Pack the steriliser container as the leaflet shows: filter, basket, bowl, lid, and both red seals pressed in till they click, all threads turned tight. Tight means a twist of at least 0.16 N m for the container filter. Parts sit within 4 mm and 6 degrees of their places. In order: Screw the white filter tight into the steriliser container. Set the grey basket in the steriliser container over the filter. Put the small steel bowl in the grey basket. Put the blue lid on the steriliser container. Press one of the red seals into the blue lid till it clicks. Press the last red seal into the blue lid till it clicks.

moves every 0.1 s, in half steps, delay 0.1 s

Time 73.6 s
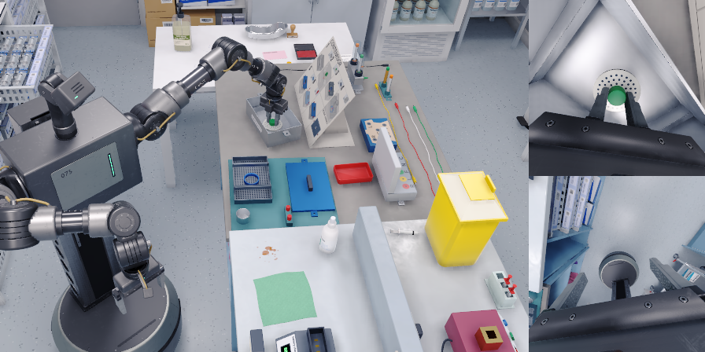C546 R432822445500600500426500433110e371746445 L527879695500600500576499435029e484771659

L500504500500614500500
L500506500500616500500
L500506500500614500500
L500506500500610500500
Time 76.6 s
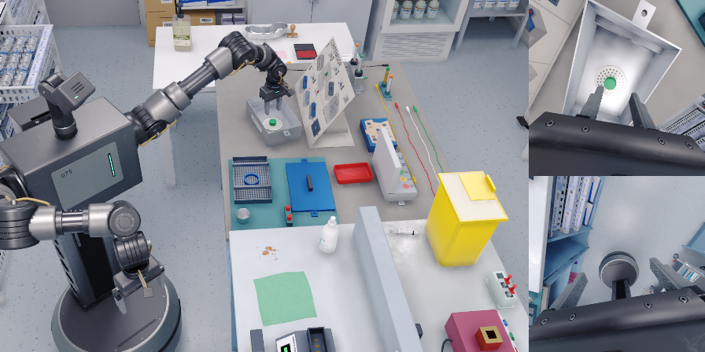C546 R432822446500600500426500433110e371746445 L525858689500600500417500445046e490755642

L482488433499462502500
L477498419500462500500
L472502404500462500500
L471502397500462500500
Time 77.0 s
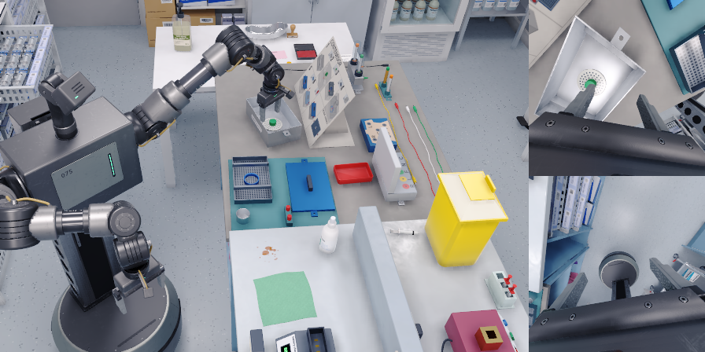C546 R432822446500600500426500433110e371746445 L522854674500600500432500426074e489744632

L471502395498462499500e493464444
L471504397498462499500
L471504397499462502500
L471504395499462502500
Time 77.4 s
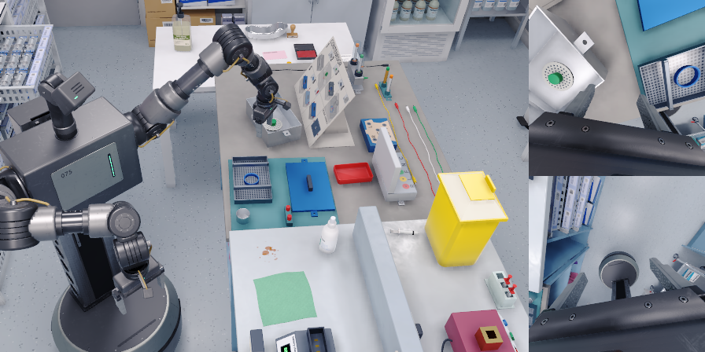C546 R432822445500600500426500433110e371746445 L516855652501600500455500411074e487736620

L471504395500460500500e477470483
L471504395500460500500e468470511
L471502397498462499500e470478527
L470504399497462501500e480490529
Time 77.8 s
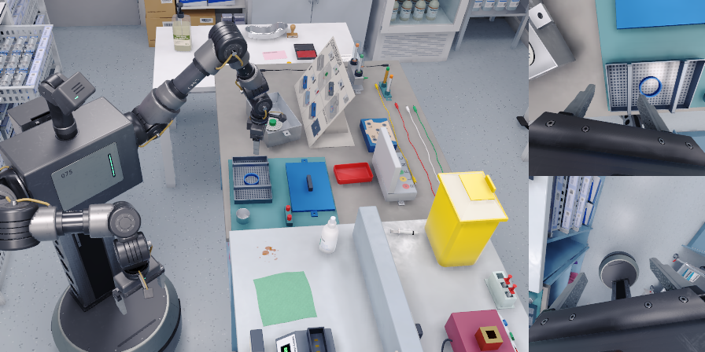C546 R432822445500600500426500433110e371746445 L511856630500600501482501402074e483730615

L476512416499468502500e498506527
L484524436500476500500e512522524
L491534462500486500500e522532527
L496538481e525540535
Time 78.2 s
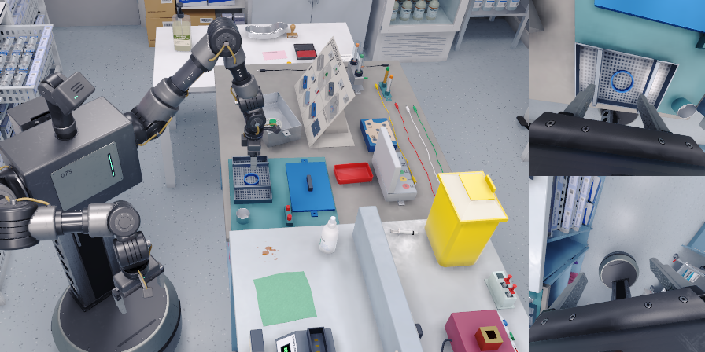C546 R432822445500600500426500433110e371746445 L506859613500600500505500400074e482730621

L500528496e519530529
hold
hold
hold
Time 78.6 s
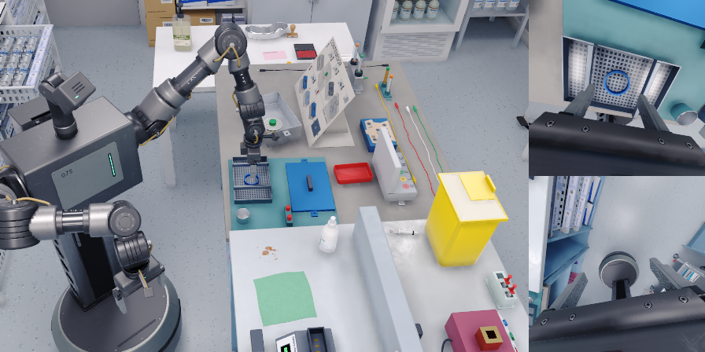C546 R433822446500600500426500433110e371746445 L506864611500600500508500400074e485736626

hold
L498522499
L497544501
L497558501
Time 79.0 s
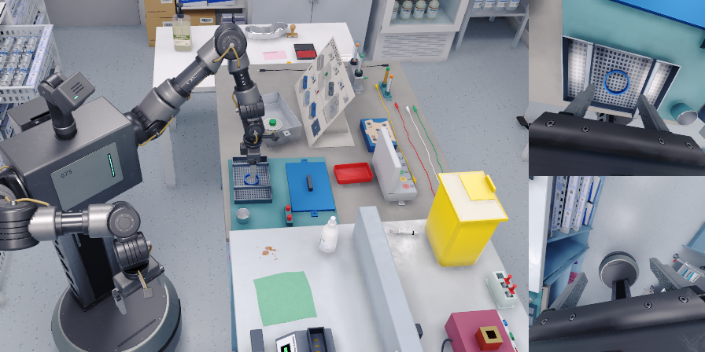C546 R432822445500600500426500433110e371746445 L505865610500600500507500400074e486737626

L498558499
L499550497
L501534498
L500518500
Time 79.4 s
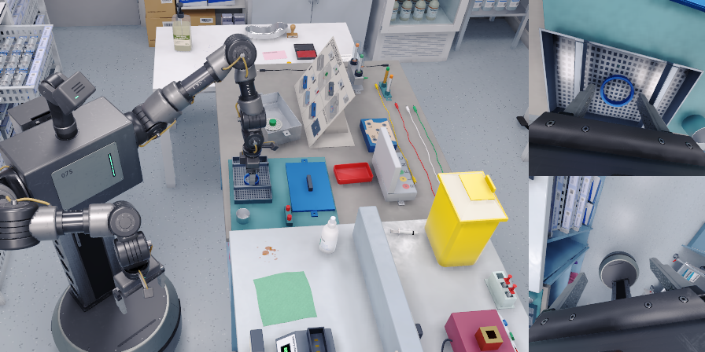C546 R433822446500600500426500433110e371746445 L505877610500600500507500400074e493748628

hold
hold
hold
hold
L500498500500502500460
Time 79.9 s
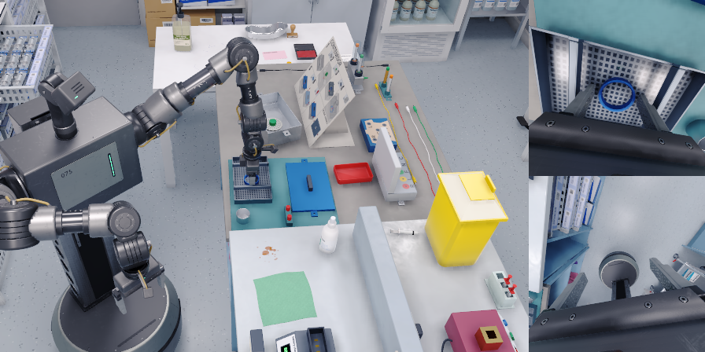C546 R432822445500600500426500433110e371746445 L505879610500600500507500400074e495750628

L500498500500502500460
L500500500500500500460
hold
L498500499500500500460
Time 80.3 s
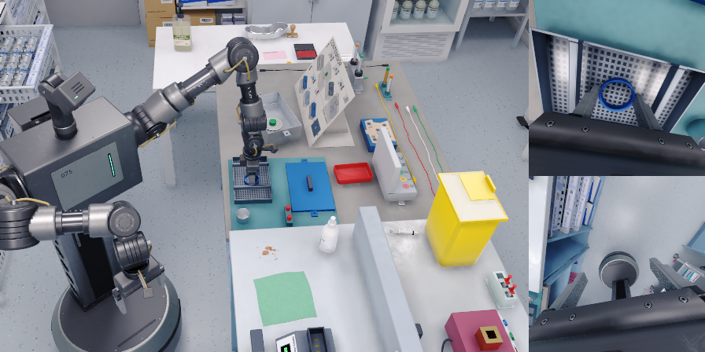C546 R432822445500600500426500433110e371746445 L505879610500600500507500400059e495750628

L498500499500500500490
L498496499500500500490
L500476500500500500490e488476493
L501448503e471450491
L503420510e451428494
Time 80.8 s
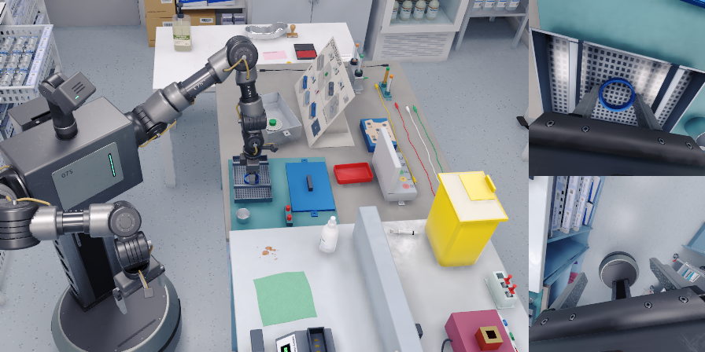C546 R433822446500600500426500433110e371746445 L505876610500600500507500400059e494749628

L504406523e433426519
L511414551500494500500e429444546
L520434578500490500500
L527462598500486500500
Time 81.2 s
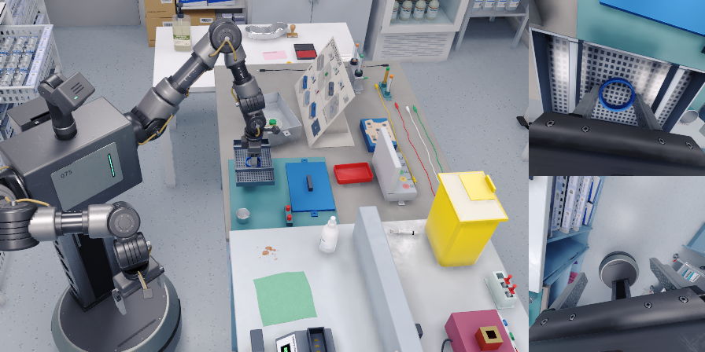C546 R432822445500600500426500433110e371746445 L507859618500600500509500400059e481735631

L531482604500486500500
L530490606500488500500
L529492605503488499500
L528492607503488499500
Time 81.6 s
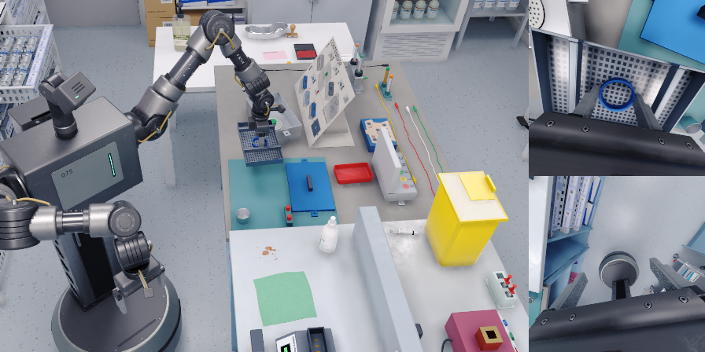C546 R433822446500600500426500433110e371746445 L513855639500600499518499402059e474734641

L528492607503488499500
L530492608500488500500
L530494608500486500500
L530492608501486498500
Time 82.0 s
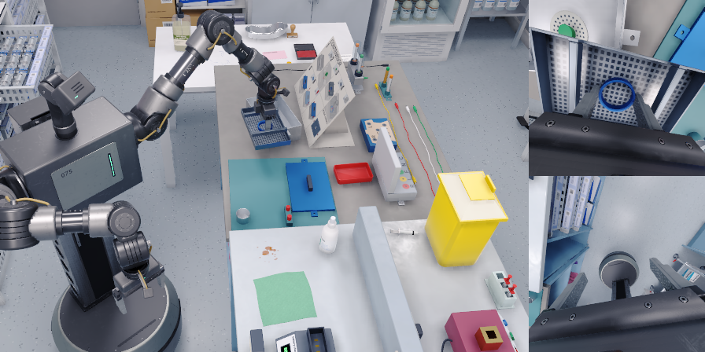C546 R432822446500600500426500433110e371746445 L518854662500600499527499404059e473738647

L529492605503488499500
L527492604503488499500
L526494600502488501500
L523508581500490500500
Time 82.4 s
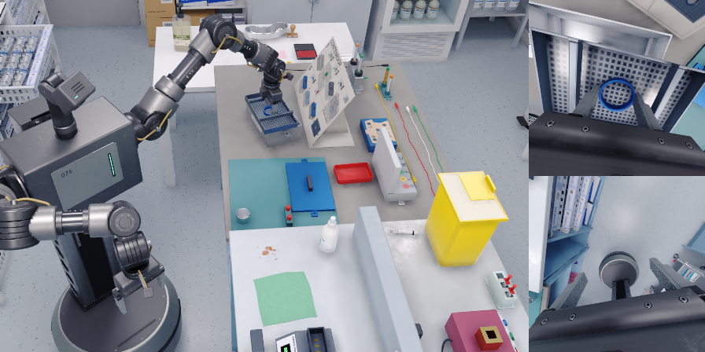C546 R432822446500600500426500433110e371746445 L524853684500600500536500407059e474746653

L516524560501494498500
L508532531
L503530510
L500516500
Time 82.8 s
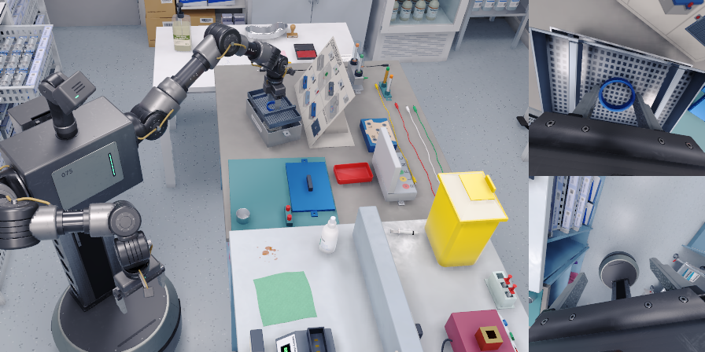C546 R433822446500600500426500433110e371746445 L527858695501600499539499408059e477755658

hold
hold
L498498499
hold
L498500499
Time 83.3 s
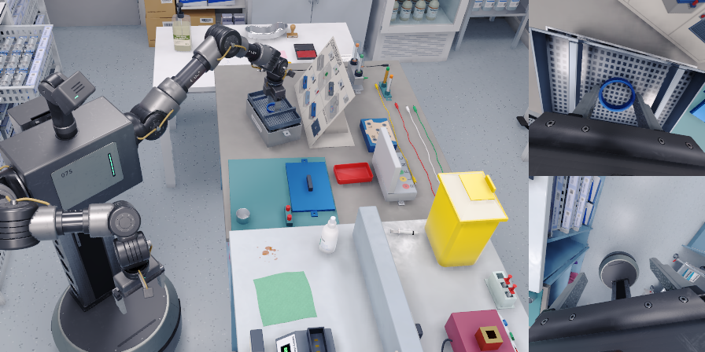C546 R432822446500600500426500433110e371746445 L527860695501600500539499408059e478757658

L499504497499498502500
L499510497
L498514499502500501500
L498520499
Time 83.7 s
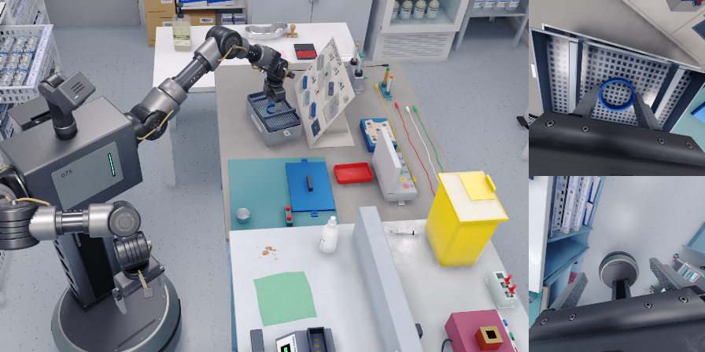C546 R432822446500600500426500433110e371746445 L527862695500600500540500408059e479758658

L498532499
L498550499499500502500
L498568499
L508504507501500498500
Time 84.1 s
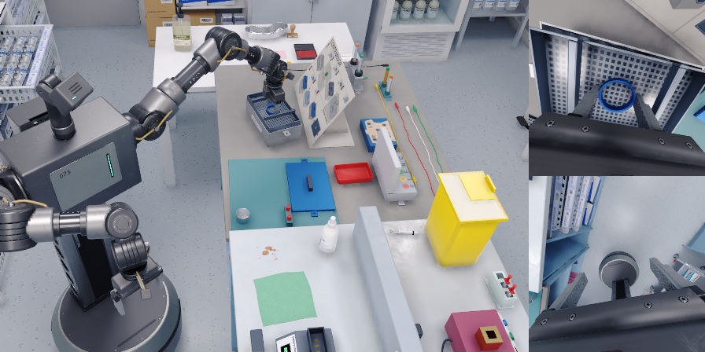C546 R432823445500600500426500433110e371746445 L527863695500600500540501408059e479760659

hold
hold
hold
L499496497500500500500
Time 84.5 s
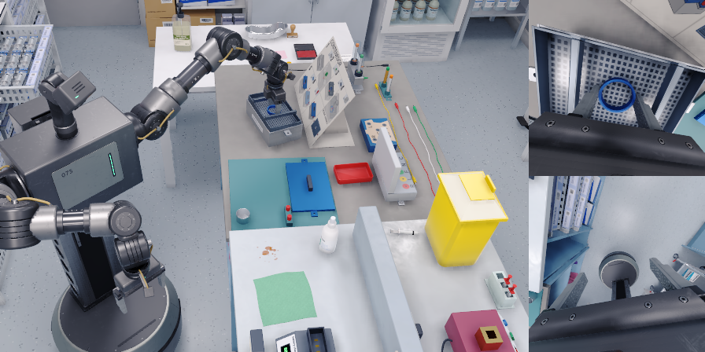C546 R432822446500600500426500433110e371746445 L528864696501600501540501408059e479760659

hold
L500506500501500498500
L498506499500500494500
L496506499501500492500
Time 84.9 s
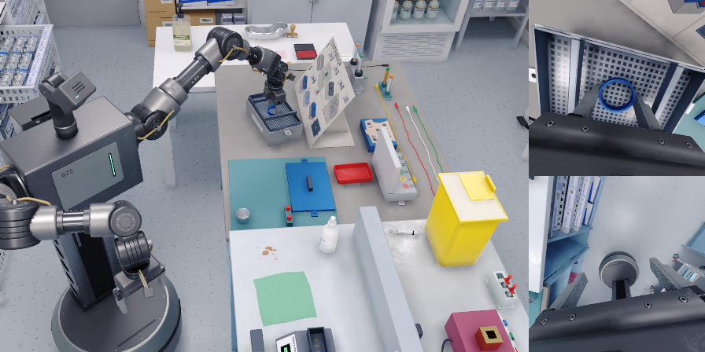C546 R433822446500600500426500433110e371746445 L528865695502600501540500408059e479760659

L496504499503500493500
L499508497
L501510498
L500512500
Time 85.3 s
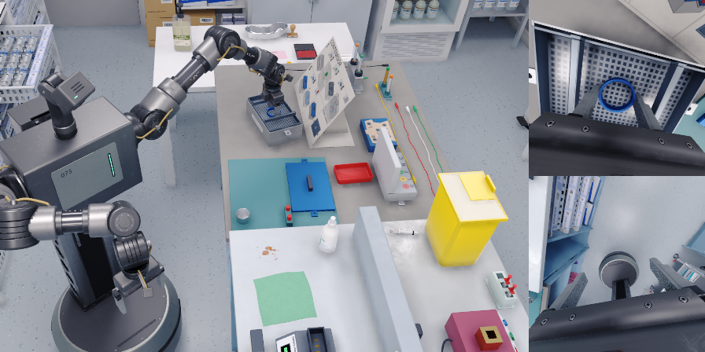C546 R432822446500600500426500433110e371746445 L528867695506600502540500408059e477759660

L500510500
L498508499
L498508499
L498508499
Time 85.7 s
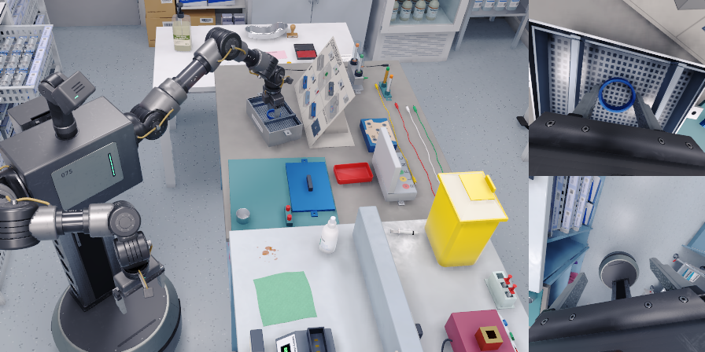C546 R432822446500600500426500433110e371746445 L528869695506600502540500408059e478761661

L500508500
L500508500
L498510499
L498510499
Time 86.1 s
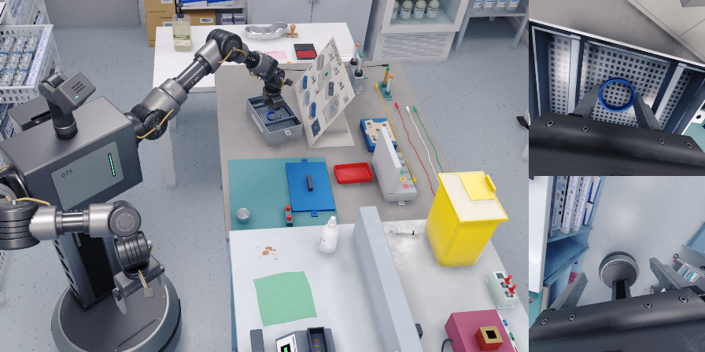C546 R432822446500600500426500433110e371746445 L528872695506600502540500408059e478763661

L498508499
L498508499
L498508499
L500506500
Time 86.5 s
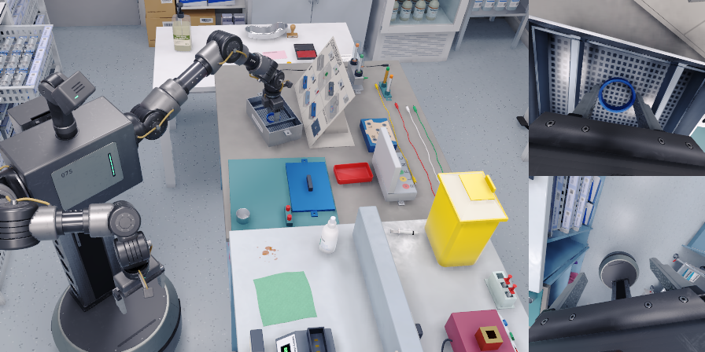C546 R432822446500600500426500433110e371746445 L528874695506600502540500408059e479765662

hold
hold
hold
L500498500
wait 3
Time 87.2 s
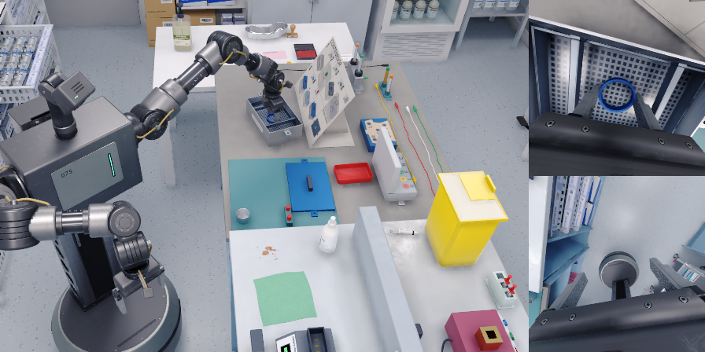C546 R432822446500600500426500433110e371746445 L528874695506600503540500408059e479765662

L500500500500500500513
hold
hold
hold
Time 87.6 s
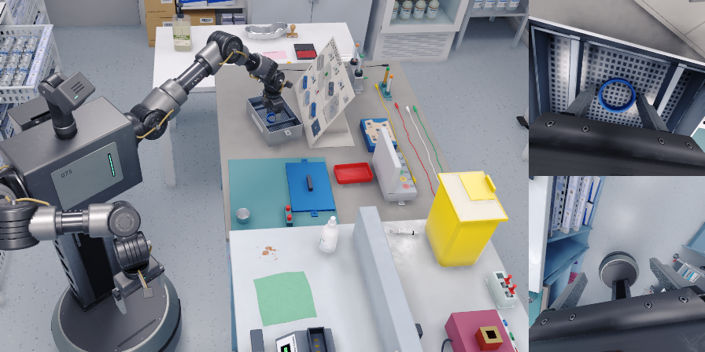C546 R432822445500600500426500433110e371746445 L528874695506600503540500408072e479765662

L500496500
L498474499
L496450494499500502500
L493426478
L488420457497500501497
